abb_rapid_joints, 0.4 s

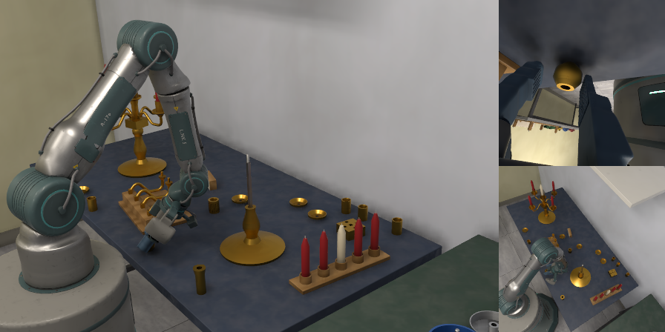R joints -5 42 129 40 44 -167, 316 138 28, -45 41 -79, -70 -71 3, 56. Torso joints 125. Base. Camera -338 -1149 841, 58 72 -39, 77 -64 -5
MoveAbsJ [-5.0,41.6,129.2,40.1,44.4,-167.3], vmax, fine, tool0;
g_MoveTo 55.7;
Set_torso [125.3];
Set_base [0.0,0.0,0.0];

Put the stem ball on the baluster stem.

MoveAbsJ [-6.0,42.6,129.2,41.8,43.4,-168.2], vmax, fine, tool0;
Set_base [0.0,-0.2,0.0];
